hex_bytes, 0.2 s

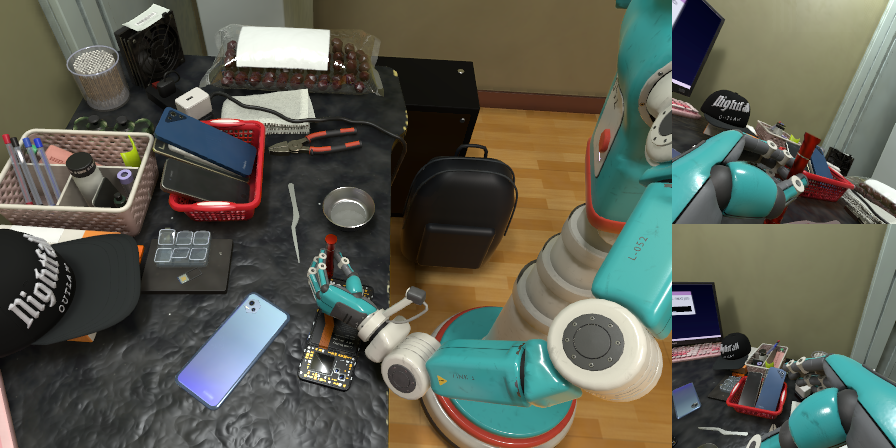R 66 288 687, -17 61 -77, -98 -5 17, 63, tips 10 -8 81, 14 69 82, 3 70 83, -8 70 80, -19 69 68. L 6 538 354, -16 1 99, 95 26 15, 6, tips 13 -25 81, 13 -42 84, 2 -40 83, -8 -39 81, -14 -26 40. Camera 632, 2 80 60, 100 -2 0

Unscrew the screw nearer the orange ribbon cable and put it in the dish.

7FD8058018008008000008008008008008008008008008008008008008008008007FE7FC8119197A47FCFFF800800800800800800800800800800800800800800800
